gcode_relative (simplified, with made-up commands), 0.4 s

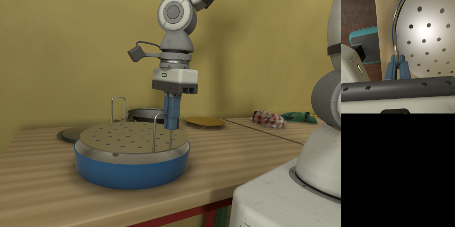R 336 188 143, 2 0 -100, 99 -11 2, 5. Camera -12 479 249, 76 -63 -18, -63 -77 6

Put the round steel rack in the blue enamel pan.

G91 G1 X2.6 Y0.0 Z-57.3 A0.2 B-0.3 C0.1 S0.0
